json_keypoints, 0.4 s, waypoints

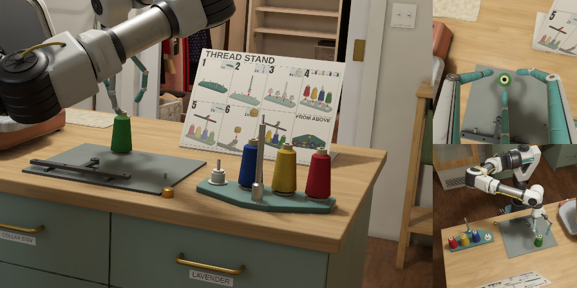R 627 -104 1046, 42 6 -91, -30 -93 -20, 61, tips 0 -37 199, 32 19 199, -32 19 200. Base. Camera -1027 -906 1414, 92 30 -25, 32 -94 6
{"arm": {"points": [577.6, -112.2, 1155.2, 639.7, -66.5, 1054.6, 615.2, -142.3, 1038.0], "thumb": [0.0, -37.2, 199.3], "index": [32.2, 18.5, 199.4], "middle": [-31.9, 18.7, 199.5]}, "base": [0.0, 0.0, 0.000]}

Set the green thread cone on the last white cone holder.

{"arm": {"points": [577.4, -112.3, 1125.6, 639.6, -66.4, 1025.2, 615.1, -142.3, 1008.4], "thumb": [0.0, -37.4, 199.3], "index": [32.7, 19.2, 199.5], "middle": [-32.1, 18.7, 199.6]}, "base": [-0.1, 0.0, 0.000]}
